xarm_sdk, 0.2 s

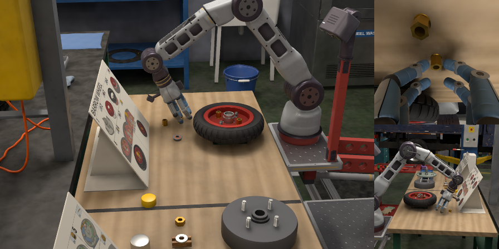R 779 54 29, -45 0 -89, -1 -100 0, 22, tips 18 -19 146, 18 19 147, -18 20 146, -18 -19 147. Base. Camera 869 1739 866, -5 -89 -46, -100 6 -1
arm.set_servo_cartesian([779.1, 54.4, 28.5, 179.9, 26.8, -0.3])
arm.set_gripper_position(148)
arm.move_thumb(18.4, -19.3, 146.3)
arm.move_index(18.4, 18.7, 146.8)
arm.move_middle(-18.4, 20.3, 146.4)
arm.move_ring(-18.4, -18.8, 146.6)
base.move(0.0, 0.0, 0.0)

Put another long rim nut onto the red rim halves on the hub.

arm.set_servo_cartesian([779.1, 54.4, 28.6, 179.9, 26.8, -0.4])
arm.set_gripper_position(92)
arm.move_thumb(18.4, -15.3, 146.3)
arm.move_index(18.4, 13.9, 146.8)
arm.move_middle(-18.4, 16.2, 146.3)
arm.move_ring(-18.4, -13.8, 146.6)
